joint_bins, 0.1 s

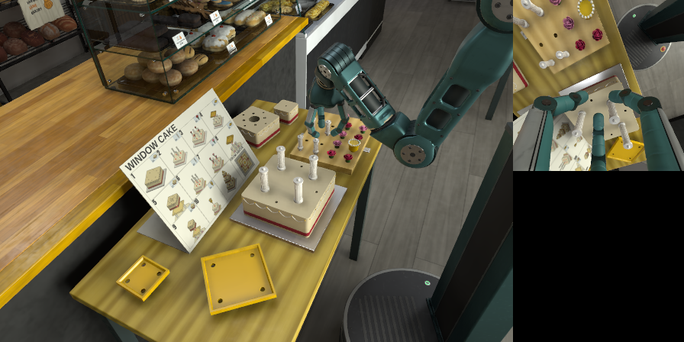R joints 27 9 127 -33 -107 -144, 355 -203 182, 0 0 -100, -16 99 0, 37, tips 0 -27 152, 23 14 152, -23 13 152. Torso joints 749. Base. Camera 442 666 782, 10 -75 -65, -100 -7 -7

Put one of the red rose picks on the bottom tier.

141 130 120 130 134 129 65 128 128 128 128 128 128 128 128 128 128 128 128 128
